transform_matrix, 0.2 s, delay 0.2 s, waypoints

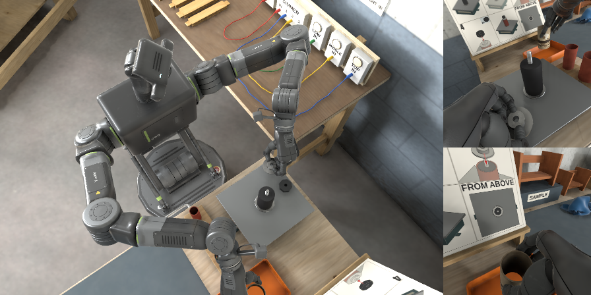R 722 -62 127, 38 34 -86, 66 -75 0, 45, tips 15 15 124, 21 74 126, 4 75 126, -13 69 121, -28 70 109. L 448 206 114, -5 -40 -91, -99 16 -1, 13, tips 18 -28 106, 17 -66 108, 7 -45 63, -10 -43 56, -22 -42 51. Base. Camera 717 -112 1099, -38 21 -90, 57 82 -5
right matrix: 0.641 0.665 0.384 0.722 0.571 -0.747 0.341 -0.062 0.514 0.001 -0.858 0.127; gripper: 0.045; thumb: 0.015 0.015 0.124; index: 0.021 0.074 0.126; middle: 0.004 0.075 0.126; ring: -0.013 0.069 0.121; little: -0.028 0.070 0.109
left matrix: -0.148 -0.988 -0.050 0.448 -0.902 0.156 -0.403 0.206 0.405 -0.015 -0.914 0.114; gripper: 0.013; thumb: 0.018 -0.028 0.106; index: 0.017 -0.066 0.108; middle: 0.007 -0.045 0.063; ring: -0.010 -0.043 0.056; little: -0.022 -0.042 0.051
base: 0.000 0.000 0.000

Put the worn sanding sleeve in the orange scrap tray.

right matrix: 0.636 0.671 0.381 0.722 0.577 -0.741 0.344 -0.062 0.513 0.001 -0.859 0.117; gripper: 0.030; thumb: 0.016 0.038 0.120; index: 0.020 0.061 0.123; middle: 0.004 0.066 0.123; ring: -0.012 0.067 0.122
left matrix: -0.141 -0.989 -0.047 0.448 -0.903 0.148 -0.403 0.206 0.405 -0.014 -0.914 0.114; gripper: 0.000; thumb: 0.018 -0.038 0.102; index: 0.019 -0.056 0.103; little: -0.021 -0.041 0.051
base: 0.000 0.000 -0.001
